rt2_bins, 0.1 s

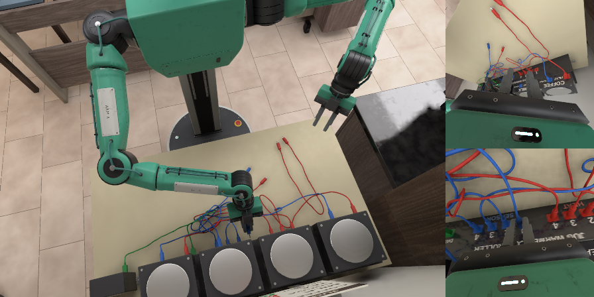R 669 44 76, 50 0 -87, 0 100 0, 11. L 430 352 259, 36 -36 -86, 72 69 1, 26. Base. Camera 801 -32 1098, -40 5 -91, 23 97 -4

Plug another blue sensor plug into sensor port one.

0 129 129 122 128 127 127 254 128 128 128 128 128 128 194 128 128 128
